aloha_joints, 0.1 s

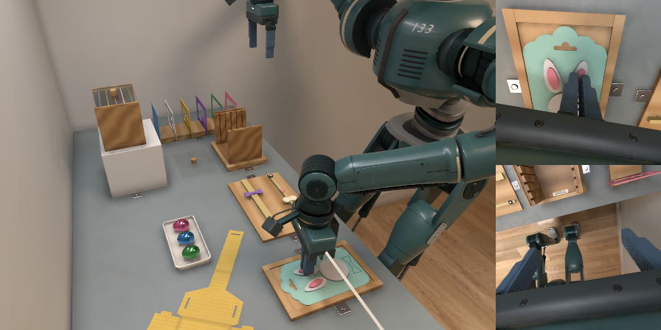R joints -28 133 44 111 -53 83 -135, 388 -245 305, 0 0 -100, 0 -100 0, 110. L joints 86 48 -104 82 -91 72 -155, 519 300 28, 1 0 -100, -17 -99 0, 4. Torso joints 370. Base. Camera 803 723 575, -30 -79 -53, -93 36 -1
[1.499, 0.842, -1.816, 1.437, -1.581, 1.257, -2.711, 0.03, -0.487, 2.322, 0.766, 1.940, -0.919, 1.457, -2.352, 1.00, 0.370, 0.000, 0.000, 0.000]

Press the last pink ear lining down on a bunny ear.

[1.514, 0.851, -1.811, 1.452, -1.578, 1.275, -2.707, 0.06, -0.485, 2.320, 0.767, 1.941, -0.919, 1.459, -2.352, 1.00, 0.370, 0.000, 0.000, 0.000]
